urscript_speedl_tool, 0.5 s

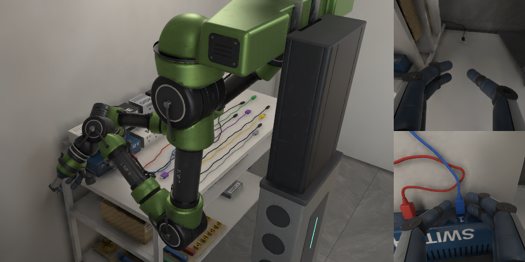R -283 945 1319, -3 100 -8, -56 -8 -83, 24, tips 0 -21 146, 12 20 147, -12 20 146. L -369 793 979, -34 90 26, -59 0 -80, 24, tips 0 21 145, 12 -20 147, -12 -20 147. Base. Camera 1764, 2 51 86, 100 -3 0

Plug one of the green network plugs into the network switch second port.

speedl(in_tool([0.080, -0.021, -0.079, 0.00, -0.02, -0.98]), a=5) # right
rq_move(206) # right
set_thumb([0.000, 0.001, -0.002]) # right
set_index([0.000, -0.006, -0.002]) # right
set_middle([0.000, -0.003, 0.000]) # right
speedl(in_tool([0.000, 0.000, -0.001, 0.00, 0.00, 0.00]), a=5) # left
rq_move(206) # left
set_thumb([0.000, 0.000, 0.000]) # left
set_index([0.000, 0.000, 0.000]) # left
set_middle([0.000, 0.000, 0.000]) # left
set_base([-0.001, 0.000, 0.000])
